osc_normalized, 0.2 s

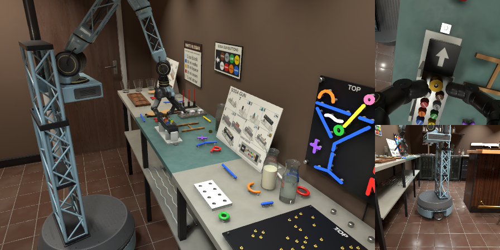R 476 -262 1009, 0 0 -100, 100 -4 0, 25, tips 0 -25 158, 30 117 164, 0 23 160, -30 120 161. Base. Camera -292 -1567 1554, 54 76 -37, 81 -58 0

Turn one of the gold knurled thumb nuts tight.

[0.000, 0.000, 0.000, 0.000, 0.000, 0.000, 0.68, 0.000, 0.000, 0.000, 0.000, 0.000, 0.000, 0.000, 0.000, 0.000, 0.000, 0.000, 0.000, 0.000, 0.000, 0.000]
